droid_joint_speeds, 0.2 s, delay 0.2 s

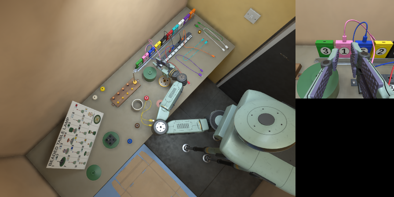R joints -41 96 92 134 -22 -76 88, 763 -212 154, 91 -24 -33, -25 -97 1, 24. Torso joints 610. Base. Camera 552 328 1440, 10 -21 -97, -87 -49 1

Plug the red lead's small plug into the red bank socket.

[0.09, 0.18, -0.38, 0.09, -1.15, -0.28, 0.09, 0.80, -0.004, 0.000, 0.000, 0.00]
